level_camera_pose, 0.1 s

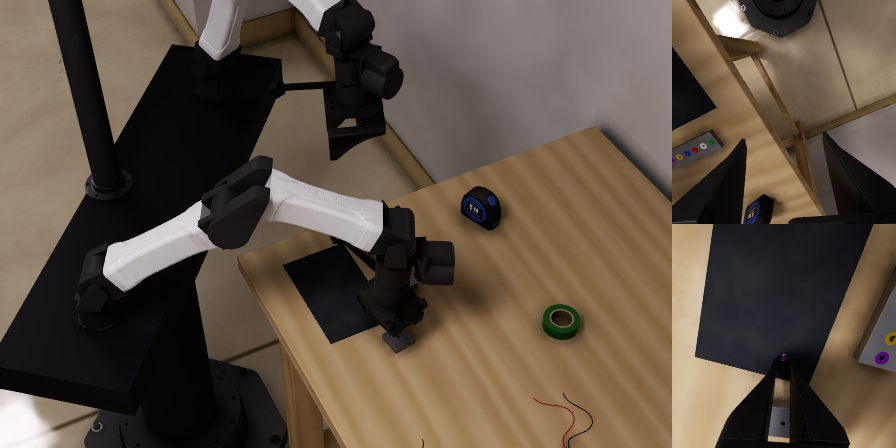R 24 1479 1217, -4 100 6, 80 0 60, 14. L -42 1355 1516, 4 100 0, -8 1 100, 75. Camera 1497, -2 72 69, 100 3 0
R506870554496600506580500560014 L490839629504600500492501600075

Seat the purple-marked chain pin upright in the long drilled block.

hold
